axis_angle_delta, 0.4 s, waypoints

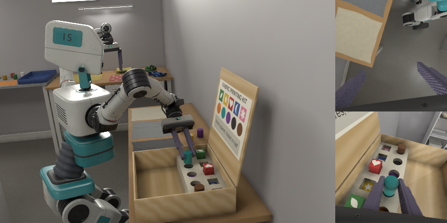R 256 -538 112, -24 -75 -61, -95 30 0, 33. L 363 380 308, -1 0 -100, -100 0 1, 128. Base. Camera -351 -1337 642, 52 79 -33, 82 -56 -5

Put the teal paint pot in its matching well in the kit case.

right position: 0.0 0.0 -0.9; rotation: 0.71 -0.70 0.07 0.2; gripper: 2.7
left position: 0.0 0.0 0.0
